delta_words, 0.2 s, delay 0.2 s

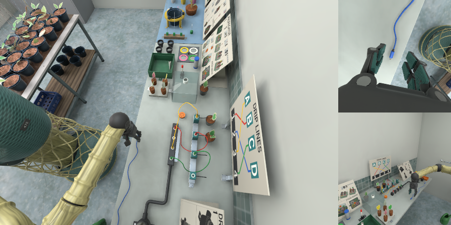R -258 836 251, 0 100 0, -99 0 12, 55. Base. Camera 913, -6 90 43, 100 6 0

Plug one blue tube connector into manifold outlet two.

R down 5 tipaway 0 B500500500
